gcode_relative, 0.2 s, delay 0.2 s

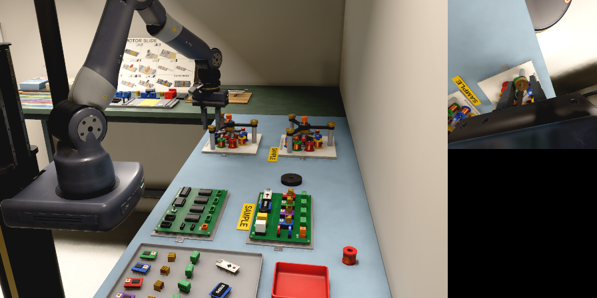R 333 371 92, 1 0 -100, -99 17 -1, 33. Base. Camera 570 -952 540, -14 92 -37, 99 14 -3

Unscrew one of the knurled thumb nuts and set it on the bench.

G91 G1 X-0.3 Y-0.3 Z-0.3 A0.0 B0.0 C0.0 S0.0
